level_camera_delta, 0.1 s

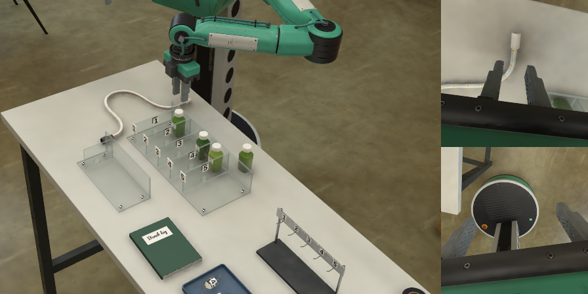R -321 986 1853, 0 100 0, -88 0 47, 110. L -38 1135 1578, -1 100 0, 61 0 -79, 30. Base. Camera 1183, 4 64 77, 100 -7 0

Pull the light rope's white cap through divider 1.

R500500499 L489522493500513500496 B500500500
